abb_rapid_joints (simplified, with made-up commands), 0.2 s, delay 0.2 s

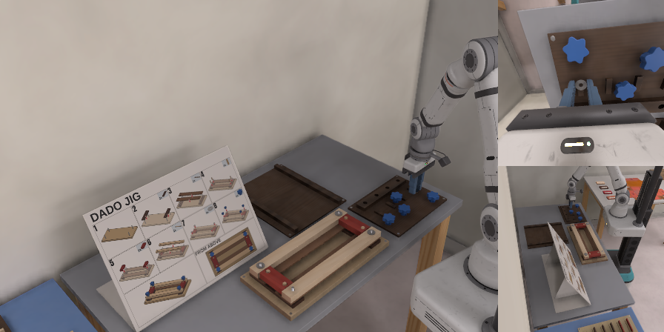R joints 16 26 124 0 29 -28, 468 -117 877, 0 0 -100, -21 98 0, 22. Torso joints 492. Base. Camera -525 1032 1922, 73 -40 -55, -50 -87 -4
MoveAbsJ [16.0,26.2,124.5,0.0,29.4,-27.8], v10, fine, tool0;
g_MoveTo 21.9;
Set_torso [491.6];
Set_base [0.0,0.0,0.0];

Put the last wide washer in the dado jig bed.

MoveAbsJ [15.8,24.0,124.4,0.0,31.6,-27.6], v50, fine, tool0;
g_MoveTo 0.3;
Set_base [-0.2,0.0,0.0];
